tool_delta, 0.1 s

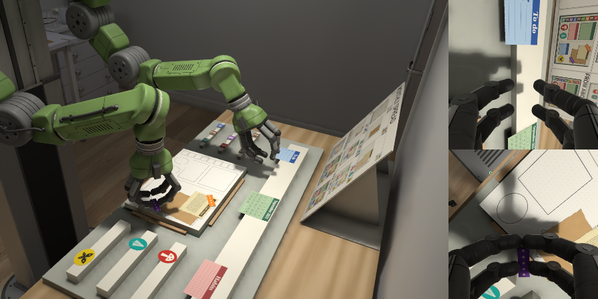R -142 596 704, -1 100 0, 91 1 42, 0, tips 19 -9 129, 18 7 128, -18 13 130, -18 -13 131. L 147 570 890, 52 82 -25, 74 -58 -35, 23, tips 19 20 147, 18 -19 147, -18 -19 147, -18 20 147. Base. Camera 657, 2 53 85, 100 -5 0

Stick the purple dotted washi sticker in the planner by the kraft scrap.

R506524501499500516501t500500500i500500500m500495498r500506497 L500500500500500500499t500500500i500500500m500500500r500500500 B500500500
